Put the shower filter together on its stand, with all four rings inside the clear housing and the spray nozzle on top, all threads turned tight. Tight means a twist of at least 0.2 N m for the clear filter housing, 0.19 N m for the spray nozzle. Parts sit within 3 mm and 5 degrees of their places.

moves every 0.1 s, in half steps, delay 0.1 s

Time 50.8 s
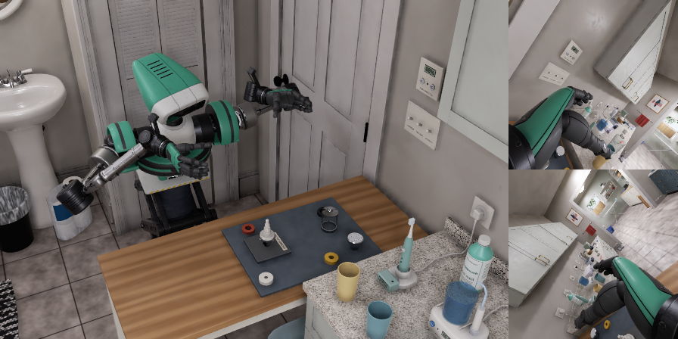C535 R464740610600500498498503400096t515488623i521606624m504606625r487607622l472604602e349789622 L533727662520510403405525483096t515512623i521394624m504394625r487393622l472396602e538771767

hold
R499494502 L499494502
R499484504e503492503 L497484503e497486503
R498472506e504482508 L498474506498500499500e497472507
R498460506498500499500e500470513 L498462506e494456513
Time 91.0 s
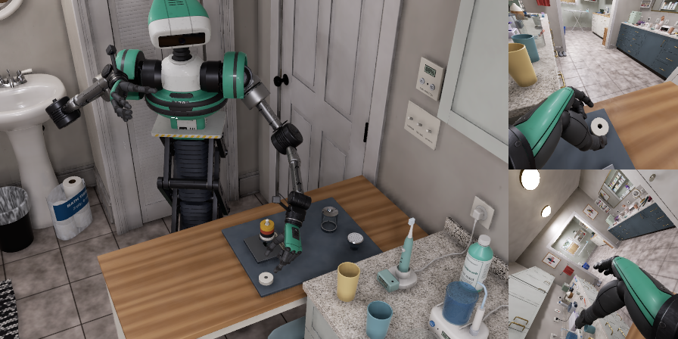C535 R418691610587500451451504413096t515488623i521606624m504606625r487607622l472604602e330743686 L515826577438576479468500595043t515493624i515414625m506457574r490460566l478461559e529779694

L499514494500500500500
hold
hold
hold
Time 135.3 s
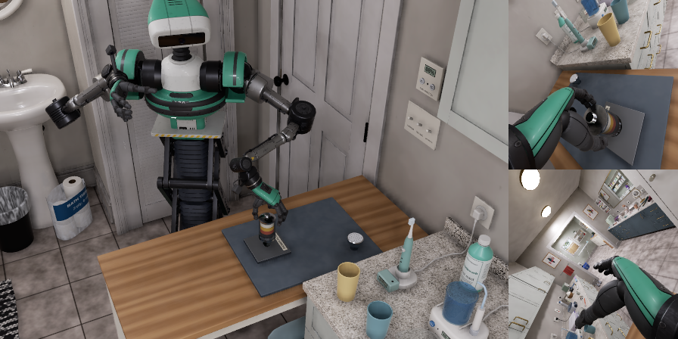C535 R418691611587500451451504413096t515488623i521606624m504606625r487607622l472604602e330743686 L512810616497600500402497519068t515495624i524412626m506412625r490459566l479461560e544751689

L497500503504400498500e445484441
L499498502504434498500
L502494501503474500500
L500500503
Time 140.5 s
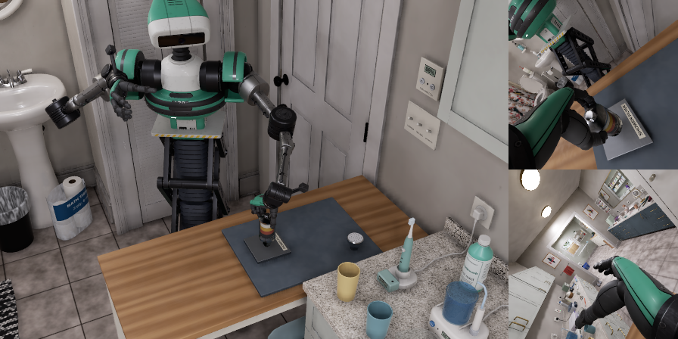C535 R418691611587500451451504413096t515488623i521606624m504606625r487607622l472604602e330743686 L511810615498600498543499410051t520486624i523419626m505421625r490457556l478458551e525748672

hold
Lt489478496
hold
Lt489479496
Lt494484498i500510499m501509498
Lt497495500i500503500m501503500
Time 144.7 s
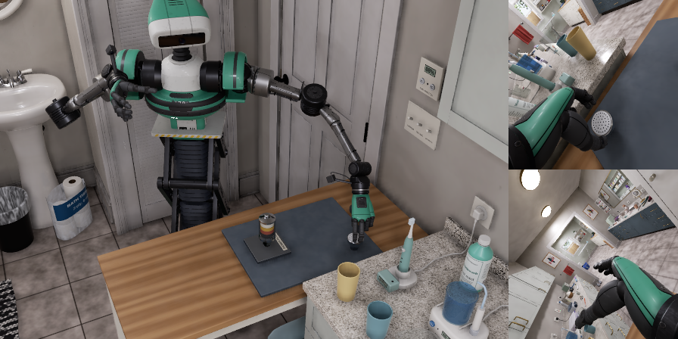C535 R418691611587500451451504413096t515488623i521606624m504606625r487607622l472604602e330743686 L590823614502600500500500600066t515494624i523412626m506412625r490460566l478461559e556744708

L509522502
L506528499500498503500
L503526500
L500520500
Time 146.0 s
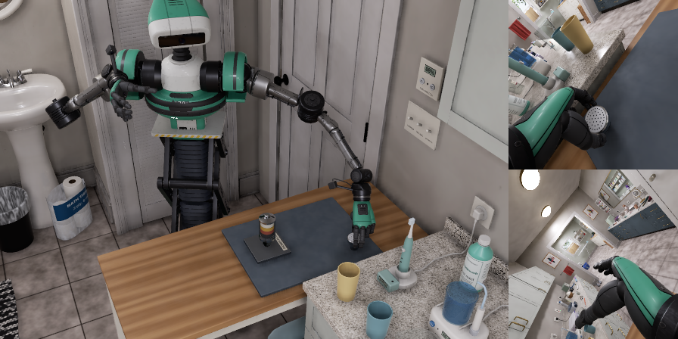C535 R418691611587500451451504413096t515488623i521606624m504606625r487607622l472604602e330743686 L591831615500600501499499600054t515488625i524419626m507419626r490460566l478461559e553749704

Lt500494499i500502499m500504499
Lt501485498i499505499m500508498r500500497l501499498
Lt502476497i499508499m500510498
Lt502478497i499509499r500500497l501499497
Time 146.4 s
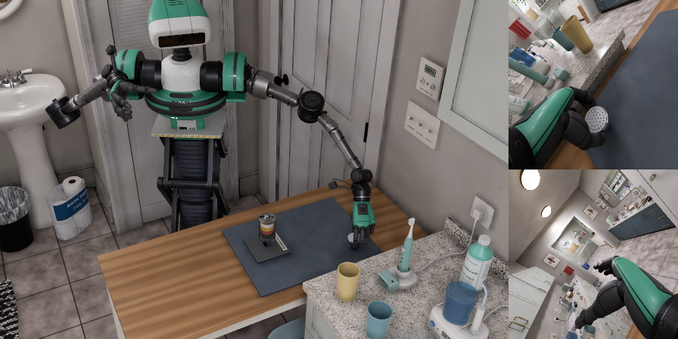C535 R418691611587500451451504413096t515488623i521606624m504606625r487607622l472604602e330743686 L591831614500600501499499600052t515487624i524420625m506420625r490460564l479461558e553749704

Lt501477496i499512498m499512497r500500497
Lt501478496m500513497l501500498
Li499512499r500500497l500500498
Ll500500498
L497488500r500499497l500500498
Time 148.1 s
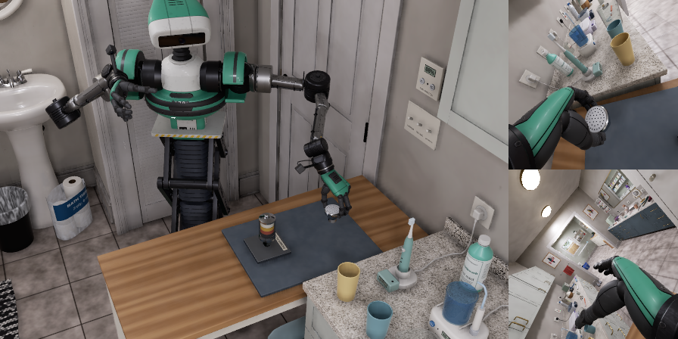C535 R418691611587500451451503413096t515488623i521606624m504606625r487607622l472604602e330743686 L564796615500600500422500563051t515487624i524421626m506421625r489457556l478458550e559735715

L425458501500444500500
L420468500500444500500
L415480501503444500500e469512427
L412490501503444500500
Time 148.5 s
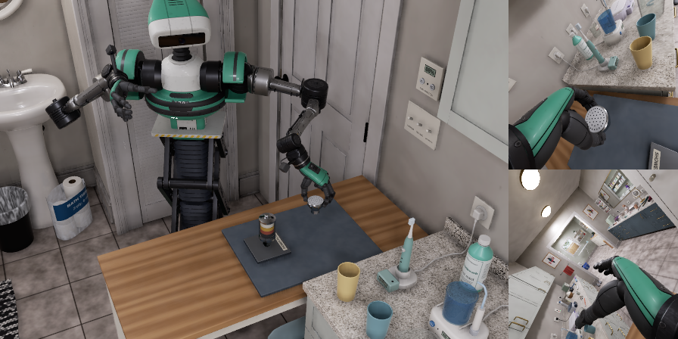C535 R419691611587500451451504413096t515488623i521606624m504606625r487607622l472604602e330743686 L548788615500600499403501526051t515487624i524421626m506421625r489457556l478458550e555738702

L410496500503444500500
L409500501503444503500
L412504501503448503500e448484427
L419506502502452501500e450448434
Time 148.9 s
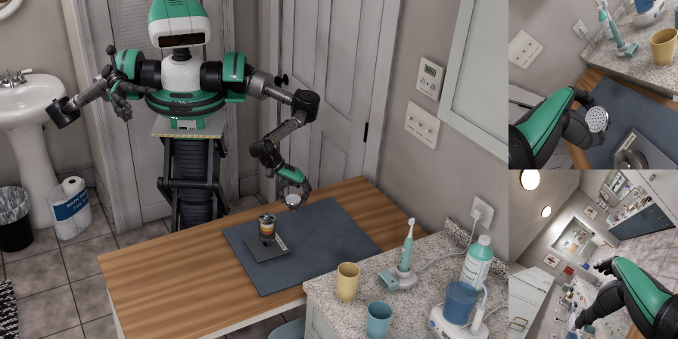C535 R418691610587500451451504413096t515488623i521606624m504606625r487607622l472604602e330743686 L528788615500600499401500486051t515487624i524421626m506421625r489457556l478458550e545739686

L429500502500456500500e450444441
L436500503503464500500e452458454
L446502503502474501500e461472466
L460508501e475486480
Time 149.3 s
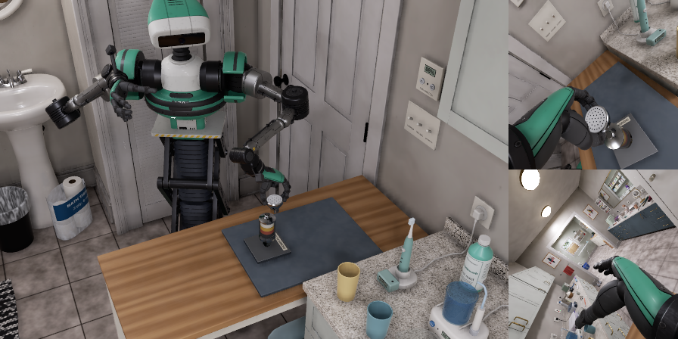C535 R418691610587500451451504413096t515488623i521606624m504606625r487607622l472604602e330743687 L515788616500600499409500459051t515487624i524421626m506421625r489457556l478458550e535729676

L476510501e486494489
L489506501502500501500e494500495
L497500500
hold
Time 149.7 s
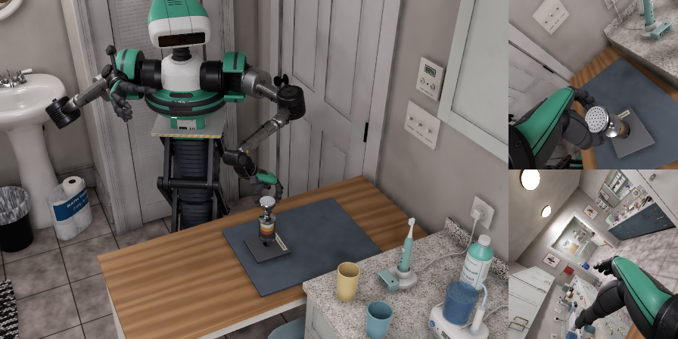C535 R418691611587500451451504413096t515488623i521606624m504606625r487607622l472604602e330743686 L511790616500600500409500458051t515487624i524421626m506421625r489457556l478458550e533729675

hold
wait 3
L500500500497500500500t503477496
L498502499
L498504499496500502500e502494501
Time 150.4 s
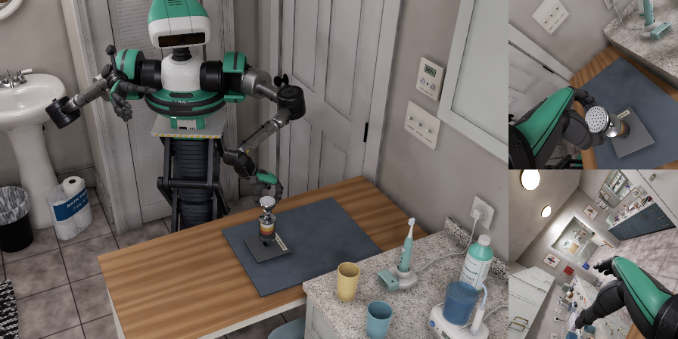C535 R418691610587500451451504413096t515488623i521606624m504606625r487607622l472604602e330743686 L511790615500600499409499458051t516487624i524421626m506421625r489457556l478458550e533729675

L498506499e498488499
L500506500e497490497
L502506501e497492497
L500506500e495492496
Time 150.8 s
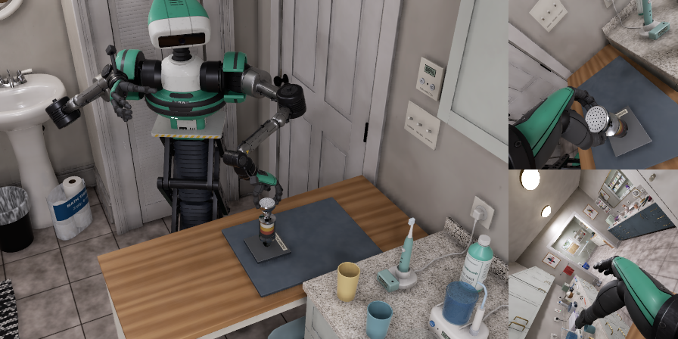C535 R418691611587500451451504413096t515488623i521606624m504606625r487607622l472604602e330743686 L511791615499600497409498458051t517487624i524421626m506421625r489457556l478458550e533727675

L499506502t500477496m500511498e495494496
L499506502e497496497
L500506503e500498500
L500500500
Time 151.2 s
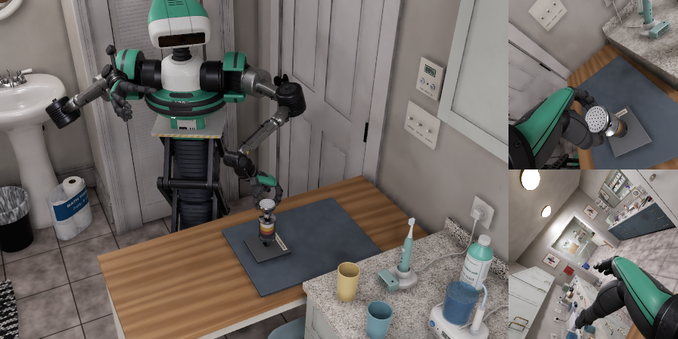C535 R418691611587500451451503413096t515488623i521606624m504606625r487607622l472604602e330743686 L511792615499600497409498458051t516487624i524421626m506421625r489457556l478458550e533725675

hold
L500500500
hold
hold
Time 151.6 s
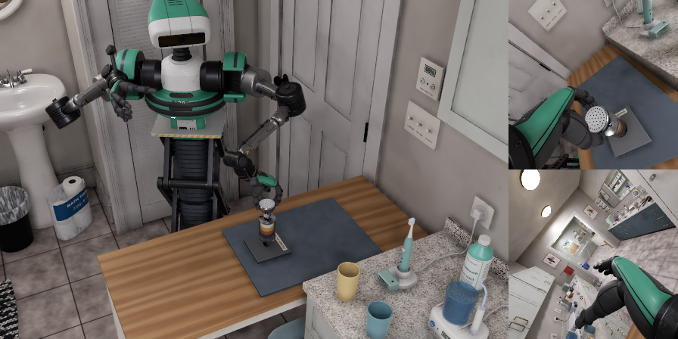C535 R418691610587500451451504413096t515488623i521606624m504606625r487607622l472604602e330743686 L511792615499600497409498458051t515486624i524421626m507421625r489457556l478458550e532725675

hold
hold
L500502500501500498500
L500502500505500497500
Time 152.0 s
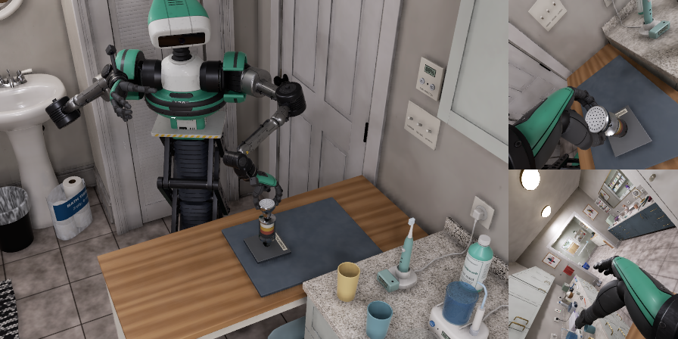C535 R418691611587500451451504413096t515488623i521606624m504606625r487607622l472604602e330743686 L511792615499600497409498458051t515486624i524421626m507421625r489457556l478458550e532726675

hold
L500502500503502500500
L503502500500530500500
L502502501500570500500
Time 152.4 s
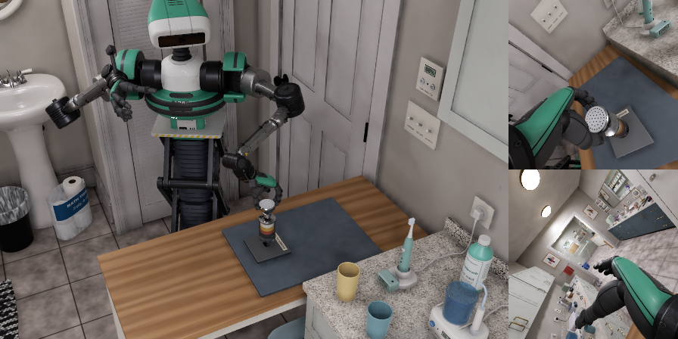C535 R418691610587500451451504413096t515488623i521606624m504606625r487607622l472604602e330743686 L511793615500600500408500461051t515486624i524420626m506421625r489457556l478458550e532726675

L500500500502594501500
L500500500500600503500
L498502499499600502500t504478496m500513496
L498504499500600500500
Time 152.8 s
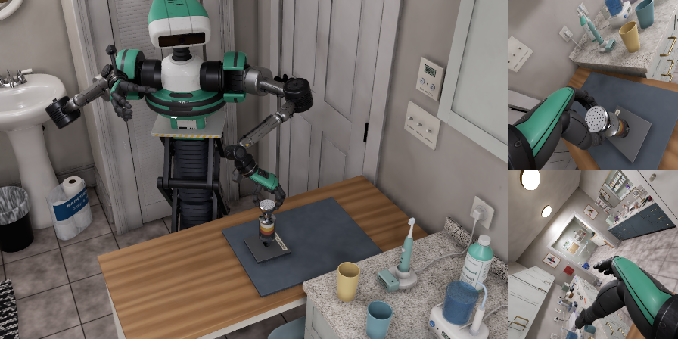C535 R419691611587500451451503413096t515488623i521606624m504606625r487607622l472604602e330743686 L511793616500600500404500529051t514486624i524420626m506420626r489457556l478458550e544725686

L498504499502600501500
L497504497502600501500
L497506500502600501500
L499506502503602503500
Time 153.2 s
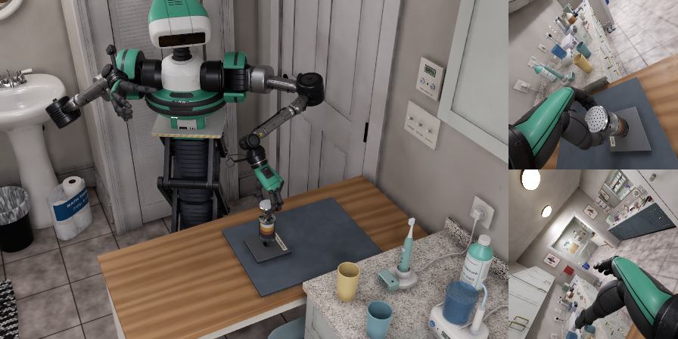C535 R419691611587500451451503413096t515488623i521606624m504606625r487607622l472604602e330743686 L512793615501600501450500587051t515486624i524420626m506420625r489457556l478458550e555729703

L497506503503602503500
L497506503502600504500
L497506503502600504500
L499506504503602503500
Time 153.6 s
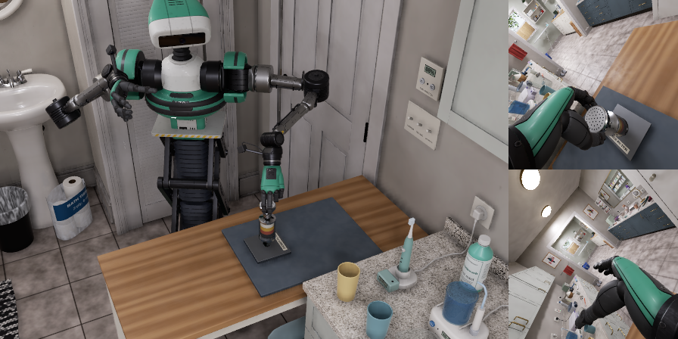C535 R419691611587500451451504413096t515488623i521606624m504606625r487607622l472604602e330743686 L512793615501600500524499597051t515486624i524420626m506420625r489457556l478458550e558731712

L500506503505602504500
L500506503505602504500
L499504504503598505500
L499504504502576504500
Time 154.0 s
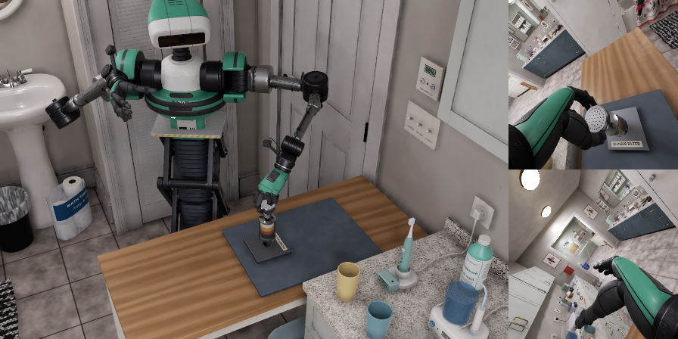C535 R418691610587500451451504413096t515488623i521606624m504606625r487607622l472604602e330743686 L512793615502600499578499562051t516486624i524420626m506420625r489457556l478458550e557731707

R502498501 L500506503502552504500
L500504503503538503500
L500504503503534503500
L500504503503534503500
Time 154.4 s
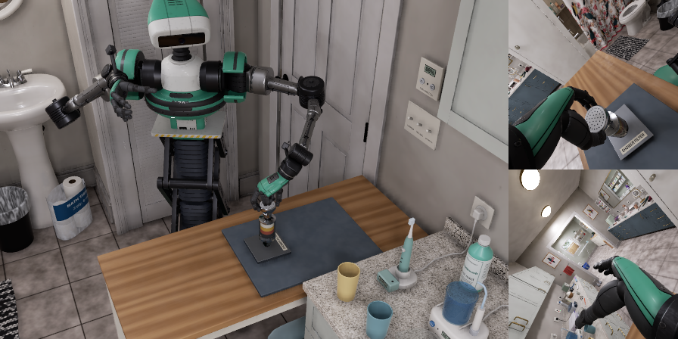C535 R418691611587500451451504413096t515488623i521606624m504606625r487607622l472604602e330743686 L512793615501600498598500519051t516486624i524420626m506420625r489457556l478458550e552732696

L500504503504534501500t501478496
L503504503504554501500
L503504503503580503500
L502506501505596504500
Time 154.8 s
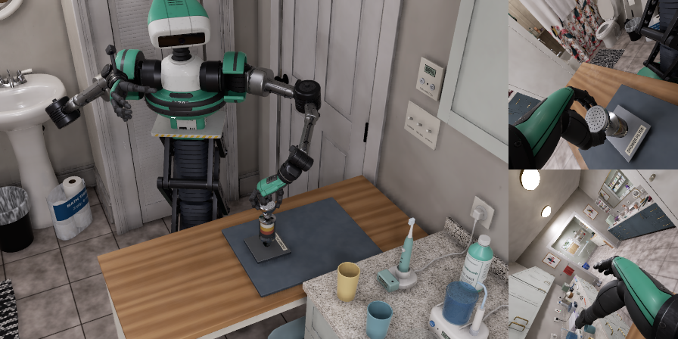C535 R418691611587500451451504413096t515488623i521606624m504606625r487607622l472604602e330743686 L512794615500600499599500483051t516485624i524420626m506420625r489457556l478458550e545733686

L502506501506600502500
L504504501504602501500
L504504501503602503500
L503504503504580501500t501480497i498514498m500514497
